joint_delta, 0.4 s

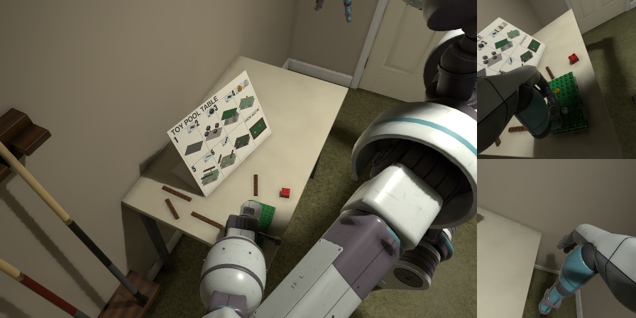R joints 16 73 12 109 68 -72 15, 604 -572 1113, 0 0 -100, 100 0 0, 119, tips 21 -14 152, 30 130 154, 6 130 155. L joints 32 82 -67 130 46 -23 1, 350 268 798, 3 0 -100, -54 84 -2, 0, tips 24 -49 132, 28 -65 134, 9 -55 80. Torso joints 533. Camera 47 690 1866, 39 -46 -80, -77 -64 0

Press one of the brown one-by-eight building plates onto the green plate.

R499500501500500500500500t500500500i500500500 L613463488399860433121511t500513501i498485501m500501512
